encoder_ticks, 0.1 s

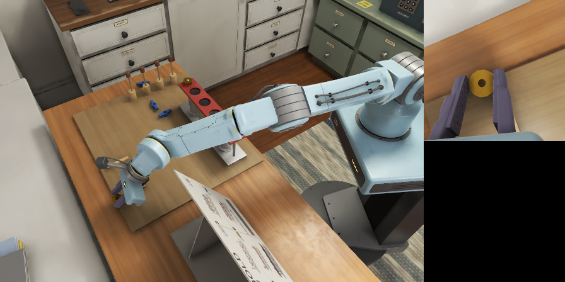R joints -23 78 -34 43 54 29 136, 879 184 907, 68 16 -72, 27 -96 5, 29. Torso joints 580. Camera 640 693 1703, -4 -64 -76, -100 7 -2
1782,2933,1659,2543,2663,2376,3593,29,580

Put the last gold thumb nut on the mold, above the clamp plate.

1806,2848,1746,2656,2627,2436,3389,20,580
